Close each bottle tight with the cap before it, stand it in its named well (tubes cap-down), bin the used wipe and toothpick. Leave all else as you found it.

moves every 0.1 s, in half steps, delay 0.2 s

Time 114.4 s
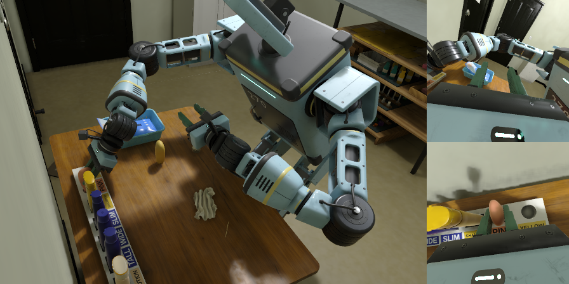C539 R414712452445577468449500586024e450648543 L493649467443501582580479556044e589660382

R500504500500500500523
hold
hold
hold
R504490502 L500504504494500503500
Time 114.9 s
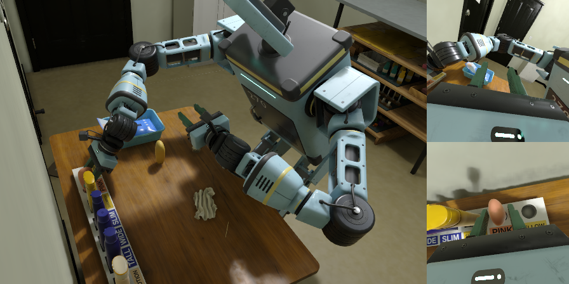C539 R414712452445577468449499586047e450648543 L493649467443501582580479556044e589660382

R513476507e495480511 L501514510485500507500
R519454510e494466517 L502528524465502515500e485454491
R521430514e492458521 L504548538444506525500e471424491
R524418516504496500500e492452523 L504558546433512530511e457408496
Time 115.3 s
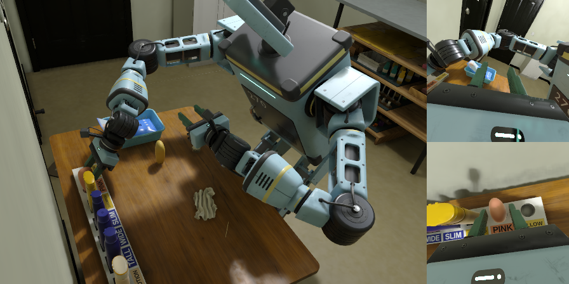C539 R416709453445577468449500586047e450646544 L493651468443505582581487557044e589659382

R524424518510488499500e494452523 L504562546429516531500e448400503
R524436518514484499500e498454516 L504556544432518528500
R515460513510490499500e499472510 L502536526456512518500e461442512
L501514508e486514505
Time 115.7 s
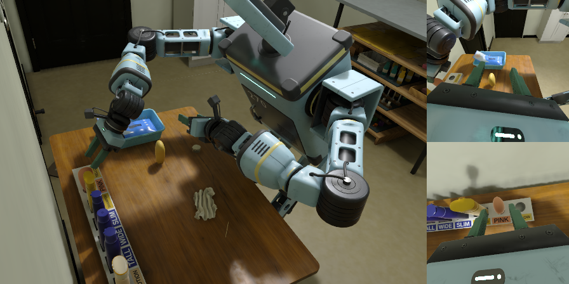C539 R422691457448579469444495582047e448634549 L494665479447536577584536541055e577635382

R502502500 Le506554495
Le508558497
Le502562504
Le503562506
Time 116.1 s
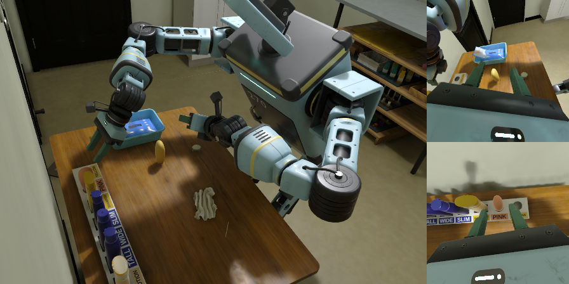C539 R422689457448580470442493581047e448633550 L494666480448540575584542536055e576642383

Le503562508
Le503562510
Le501562514
Le500562516
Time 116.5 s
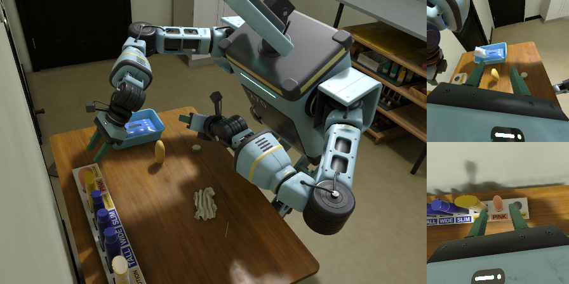C539 R422689457448580470442493582047e448633550 L494666480448540575584541536055e576652384

L500500500e500562520
Le498564524
Le497562528
Le497562530
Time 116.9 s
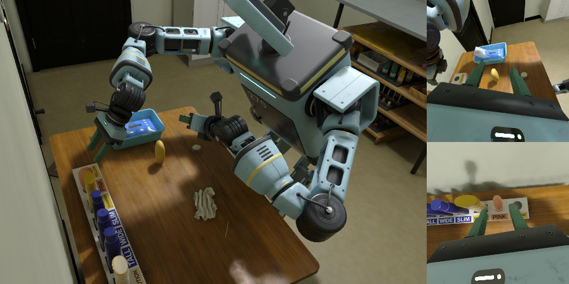C539 R422689457448580470442493582047e448633550 L494666480448540575584541536055e576665387

R502498502502496500513 L500504502496502502500e491560535
R528486523518478496500 L504530522467516513500e467536533
R559472551537454492500 L506558544434532526500
R579476569547438492500 L507570558420546530500
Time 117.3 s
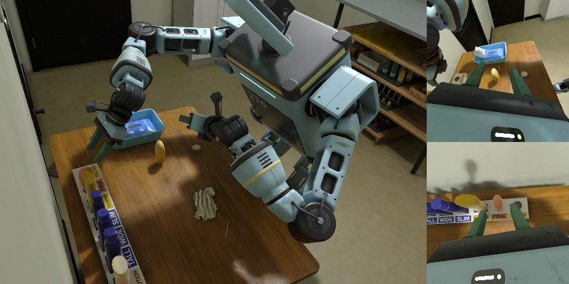C539 R423689458449581470440492580058e448633550 L494667481449542575584544533055e575678394

R588494576547430488500 L507574556420552528500
R591502576545426484500 L509574553422560523500
R591504576542424482500e502474538 L511572553425566517500
R590512578538422480500 L511570553431570513500
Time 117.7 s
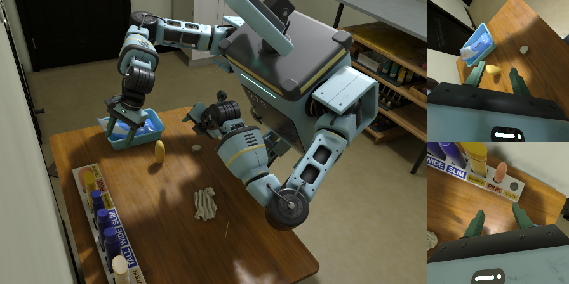C539 R440686473467592480411477539060e448627558 L496683493460571558571564471055e560674400

R588522578534420479500 L511568551434574506500
R581538571526426477500 L511570551438580500500
R568552560520440478500 L511568551443582495500e423454598
R546548540513460485500 L512560547451578491500e435460601
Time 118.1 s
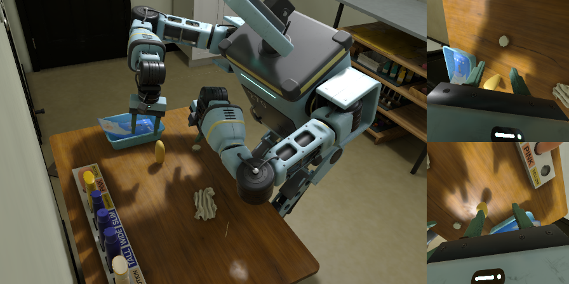C539 R459689489489599493403488479060e448624566 L499698504479592532533538413055e539663413

R526536522507476491500 L512552543458572486500
R513520509504490496500 L509538531471552487500
L504522520483532492500
L503510508494516497500
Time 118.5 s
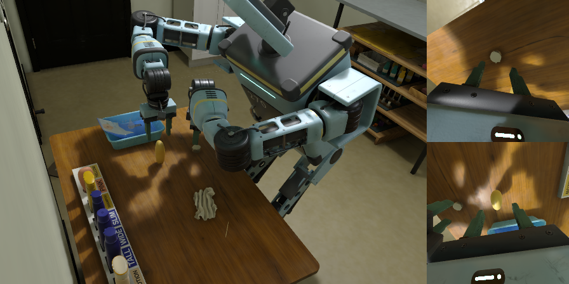C539 R468698496499600500412500453060e447630569 L501711514497600505481504402055e525655435

hold
hold
L498500500
R500502500
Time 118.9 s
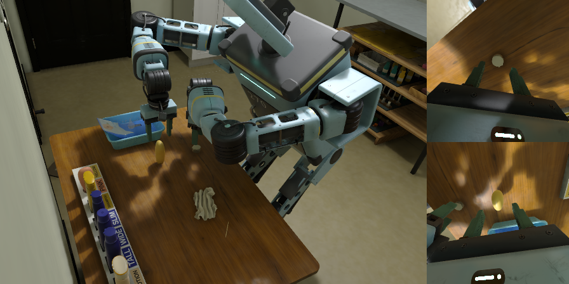C539 R468698496500600500412500453060e447630569 L502713515500600500471500404055e523655441

R502508498500502500500 L500508500
R504518496500504500500e499504492 L500516500
R502534496500504500500e499512490 L500532500
R500548498e498520496 L500544500
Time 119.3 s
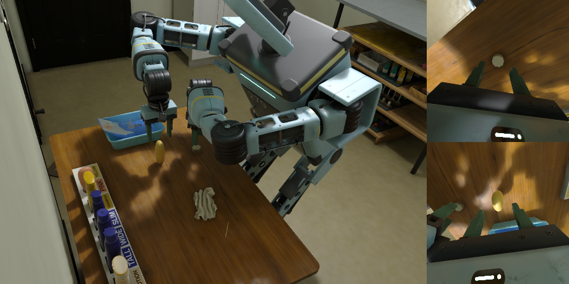C539 R469700496500600500411500454060e447631569 L502714515500600500471500404055e523655441

R500558500e498526496 L500546500
R500560500e499528490 L500542500500500500460
R500556498 L500530500500500500460
R498546498498502500469 L500514500500500500460
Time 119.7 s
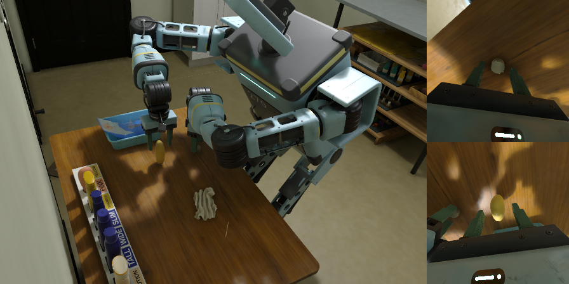C539 R469712496500600501411500455060e447636566 L501724515500600500471500404049e524660442

R500530500 L500506500500500500465
R500514502500500500500
hold
hold
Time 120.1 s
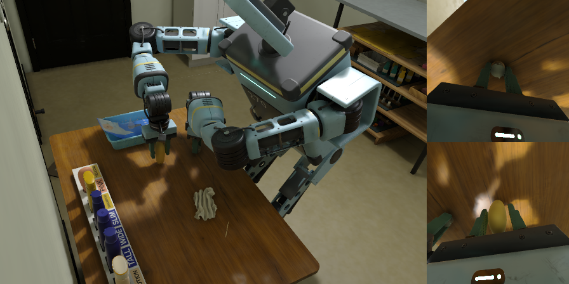C539 R469719496500600500410500455033e447640565 L501726515500600500471500404030e525661442

L500502500
L500498500
L500484500
R500496500 L500464500
R500480500 L500444498502498500500
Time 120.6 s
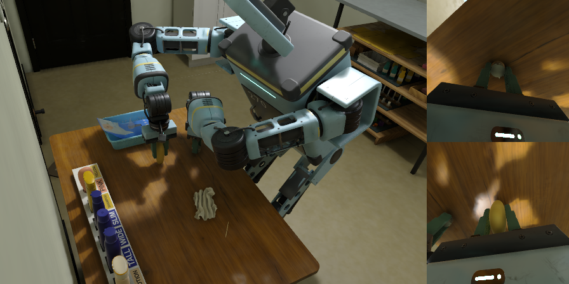C539 R469719496500600500411500455030e447640565 L501725515500600500471500404030e525661442

R500460500 L498432496504492502500
R502438498498498498500 L497432488511476507500e505472463
R502424498496496496500 L492438479521458512500e516484440
R504414496487488491500 L489440467535438513500e536506412
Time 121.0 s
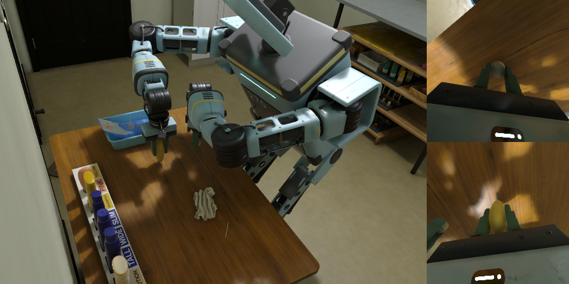C539 R469713496500600500411500455030e447636567 L501713515498600503476502403030e524655438

R507410493477478486500 L486438457547424512500
R511418489466468481500 L484436453557418509500
R515432485456460480500e511500573 L483434451560418502500
R515442485450458481500 L483434451566420494500
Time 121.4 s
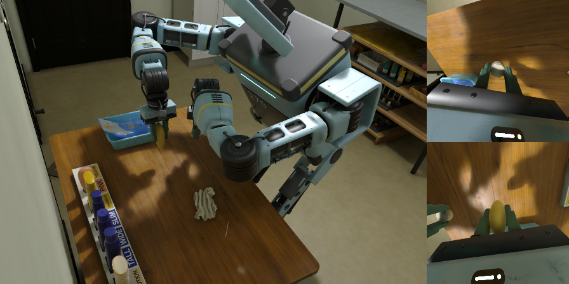C539 R470697495506599490415500448030e447631574 L499701508485596523515525404030e531657423

R515446485446460483500 L483432451571424489500
R517450486444462485500 L485432451575432485500
R515446487441464490500 L487430451576436479500e587554460
R513444487439466494500 L487430451580444472500e582550472
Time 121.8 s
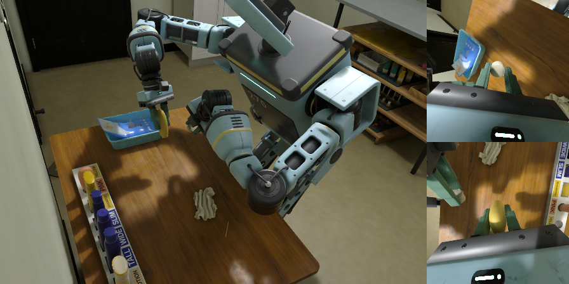C539 R473683491527588461433488426030e450634589 L495686498465579551563560450030e549669406

R513444487437468496500 L487426449586450470500e581552482
R513444487436472498500 L487428449587458468500e572550493
R513444489434476498500 L487428449589464464500
R511442491432480500500 L487428449591474461500
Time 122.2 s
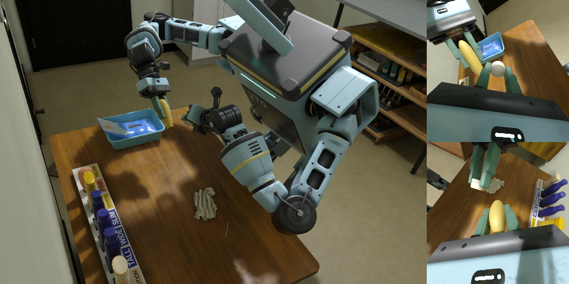C539 R476670488546559434453452425030e455642602 L492668485449545573583550527030e571682398

R511440491432484502500 L489430451589482462500
R511444491434490504500 L490444459571490469500
R509450493442494503500e514564501 L493460471550496477500
R506464497456496502500e514566495 L497476484529498487500
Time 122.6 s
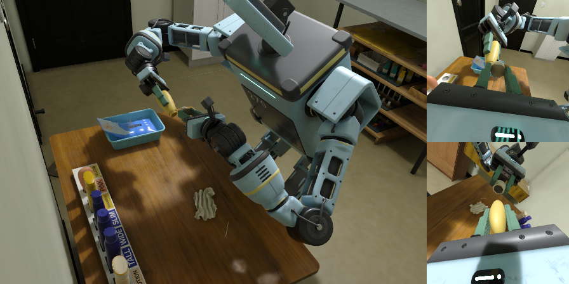C539 R479658486555527421462424448030e458649606 L490655475444514581582502557030e578689400

R502478500472498501500e511552493 L497490494514500495500
R502488500486498501500 L498498500504500500500
hold
hold
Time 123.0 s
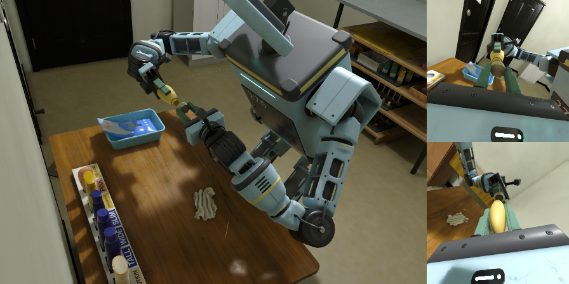C539 R480650485557502418465410474030e461661605 L489649471443500582580479556030e580692402

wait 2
L499500506
L493500511
L488500519
L482502524
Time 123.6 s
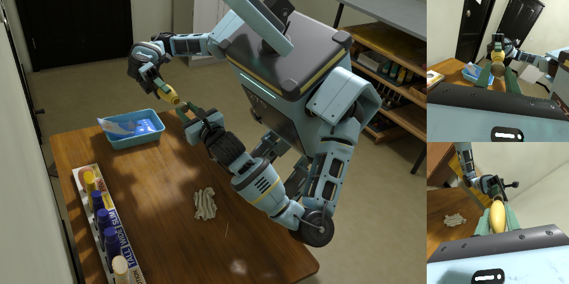C539 R480650485557500418466409475030e461662605 L489649472443500582580479556030e580692402

L482500526
L484500522
R500500500504500496500 L489500515496500504500
R500500500509500487500e502506500 L493500509489500513500
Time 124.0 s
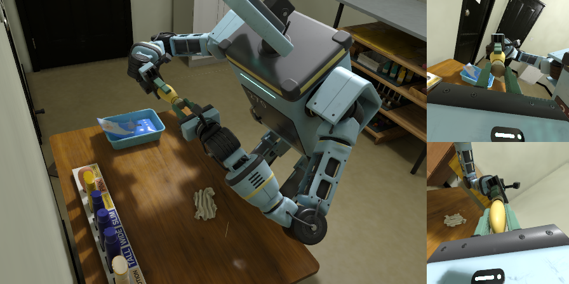C539 R480650485557500418466409475030e461662605 L486649476443500582580479556030e575692404

R500500500526500461500e506520497 L496500504472500539500
R502502500546500435500e507528493 L498502502454500565500
R502502498557500420500 L498502502443500580500
R502500498560500416500 L500500502438500586500
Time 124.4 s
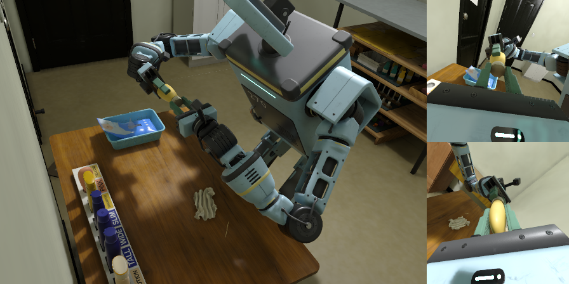C539 R480650485557500418454417467030e461664605 L484649479443500582582496557030e573692405

R502498498562500412500 L500498502436500590500
R504498500562500412500 L498498502436500590500
R502500500564498410500e492470505 L498500500436500592500
R502500498566498409500 L498500500436498592500
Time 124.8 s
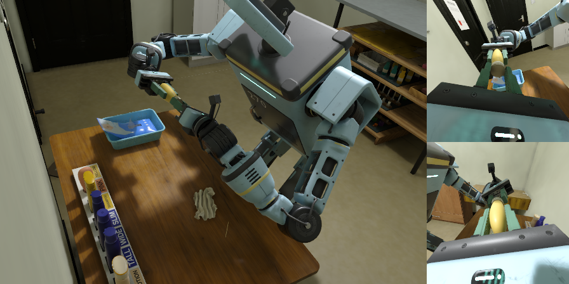C539 R480650485557500418420478444030e461662605 L484649479443501582562566543030e573693406

R502500498564500412500 L498500500436498590500
R504500500564500410490e494470501 L498498500434498593500
R504500500564498412490 L498498500436500590500
R504500500564498410490 L498498500434500593500
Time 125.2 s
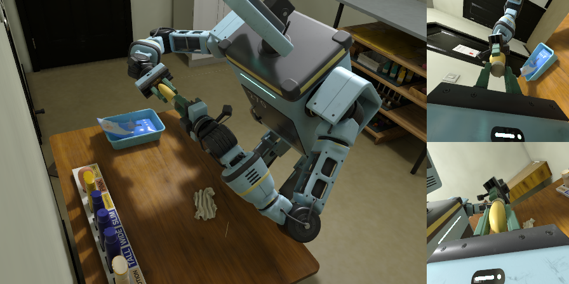C539 R480650485557501418432557453030e460657606 L484649479442500582501600501030e573694407

R502500500564498410490 L498500500436500592500
R502500500564498410490 L498500500436500592500
R502500500562498412490 L498498500436500590500
R502500500562498410490 L498498500434500593500
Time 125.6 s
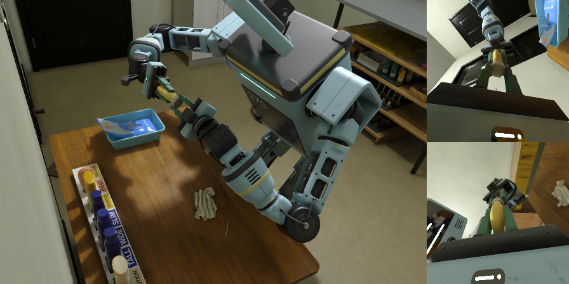C539 R480650485557501418488599493023e459653606 L484649479442500582440568458030e573694408

R502500500562498410490 L500500500436500590500
R504500500564498410500 L500500500436502590500
R502498502560496414500 L500500500434502593500
R502500502551496425500 L500500502436502590500e500498500
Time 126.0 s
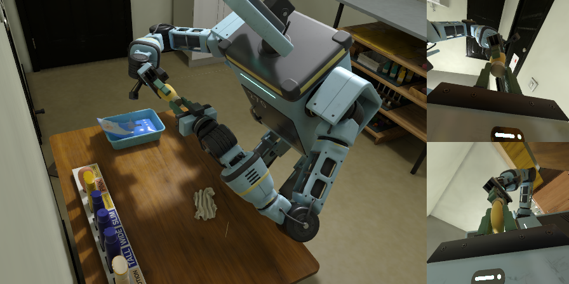C539 R480650485557501418550579536022e459654606 L484649479442500581419492442030e572695408

R502500500541496442500 L498502500439500582500
R500500500528498459500 L498500500446500571500
R500500500518500476500 L500500500461500554500
R498502500509500489500e502510502 L502498504473500537500
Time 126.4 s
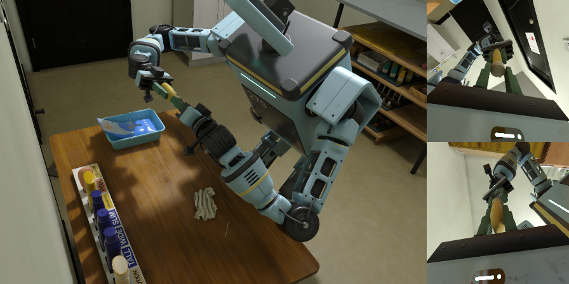C539 R480650485558500418579525556022e459654606 L484649479443499582447424462031e572695409

L502498504486502519500
hold
hold
hold
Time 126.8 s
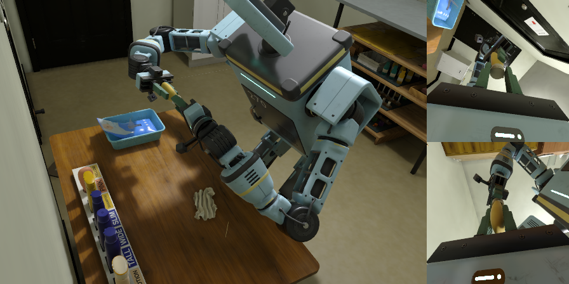C539 R481650485559500419580513558022e459656606 L484650479442499581471407478031e572695409

R498502498502502498523
hold
R498500498
L500500500500500500500
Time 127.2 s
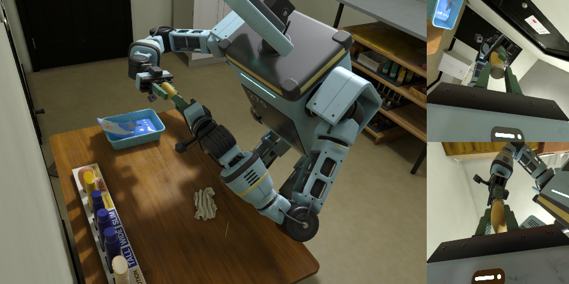C539 R480650485558499419581513558041e460656606 L484649479443499582472406480031e572695409

R498500500506502503500
R498502502513502511500e498486502
R500504502524502518500
R500508504537504529500
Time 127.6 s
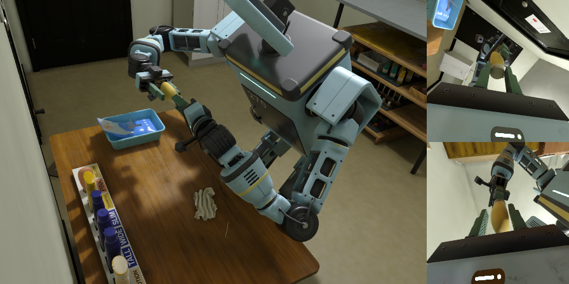C539 R480650485557503418581512557045e459655606 L484649479443499582472406480031e572695409

R499508506548508536500
R495508509552508537500
R493506509545508534500
R492504505532508525500 L500500500
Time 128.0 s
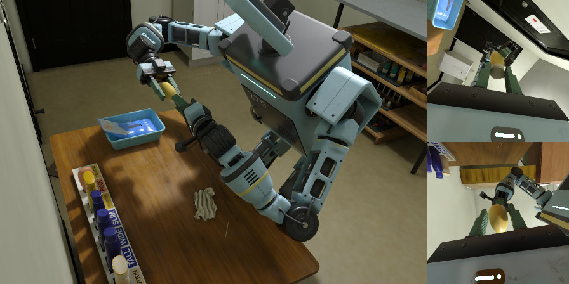C539 R480651486550538422580513558045e457645605 L484649479443499582472406480031e572695409

R496502504519506514476
R498502502509502507500
hold
hold
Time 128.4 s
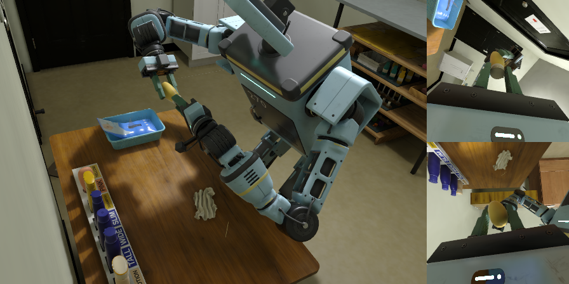C539 R479652487539560431581514558033e455636601 L484649479443499582472406480031e572695409

L502500502500500500513
R500500500500500500500
L500500500
hold
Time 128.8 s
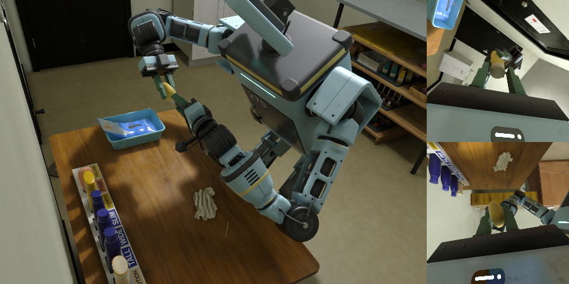C539 R479652487539561431580514558025e454636600 L484649479442499582472406480044e572695409

L502500496
L509500489
R498500498500500502500 L520500474
R494504497501498506500 L530500457
R481514494500494518500 L537508448498500496500
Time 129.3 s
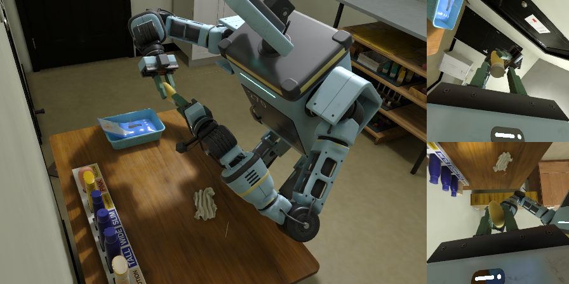C539 R479652487539561431580514558024e454636600 L485649477442499582472406480044e575695407

R459530490498490538500 L541522446491500489500
R436546484497484558500 L541538448482500480500
R416558480501476576500 L540558450475500468500
R405564477508470586500e486492461 L538574454468498459500
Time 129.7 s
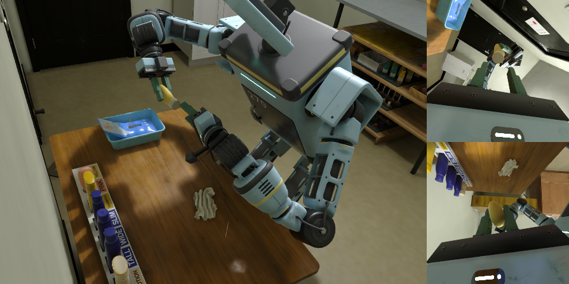C539 R474655486533566432575526561024e454636598 L492651468442504582469407482044e583694403

R399566477514468589500 L540582450464496455500
R400564479520466586500 L541584448462494455482
R400564481528464584500 L543584448462492455500
R400562479536462581500e486494437 L543582446460490456500
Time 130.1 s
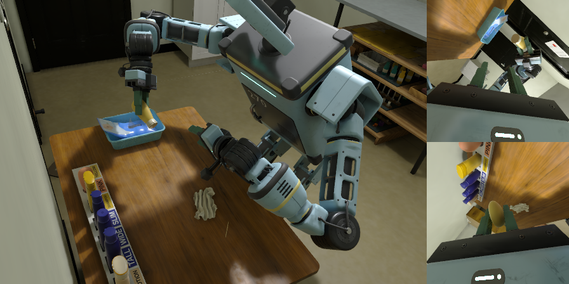C539 R455668481502580440533557576024e451636591 L501666457447537576444417502044e593683393

R400562479543462576500e487492429 L545582444460488456500
R402562479545464568500e489498429 L547580443460488458500
R405562477544468558500 L547580443460488460500
R413562476538476543500 L547578443458486460500
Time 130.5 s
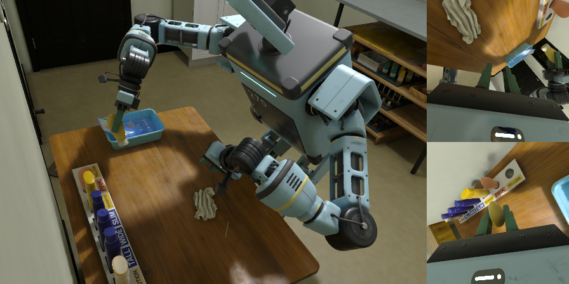C539 R430684476463583459473533590024e447636574 L512686444463576553418447519026e598673386

R429554475523486526500 L545574444456486462500
R441552475511494513500 L545572444456486464500
R454544478e503516464 L541562450461486468500
R464536481 L534550461468488475500
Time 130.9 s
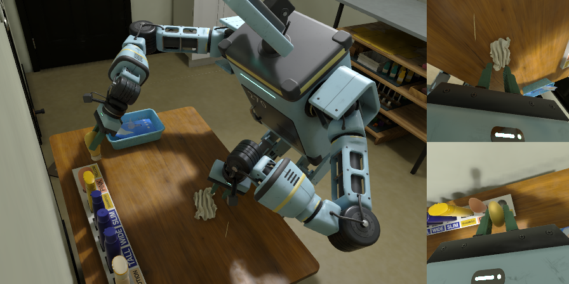C539 R413696471446579471453501588024e447640562 L522703431484596522405479522026e596671385

R477522486 L522532474478492484500
R487516493 L513518487487496491500
R494504499500500500500 L503506494
hold
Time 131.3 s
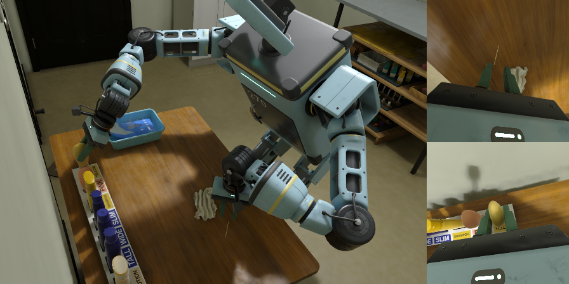C539 R406703468446579471453500588024e447642558 L528712424499600502401498517026e595672386

hold
hold
R500504500498502502500
R498508500498502504500
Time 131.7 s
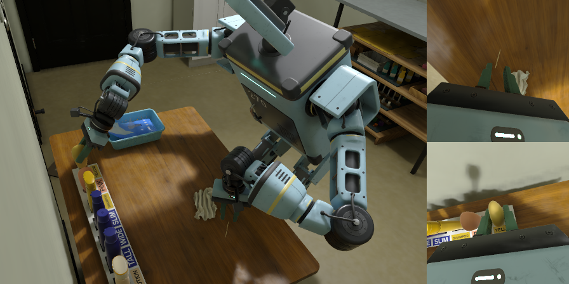C539 R406703468445579471453500588024e447642557 L528713423500600500401500516026e594672386

R498516500498502504500
R500522500498502504500
R500526500
R500524500
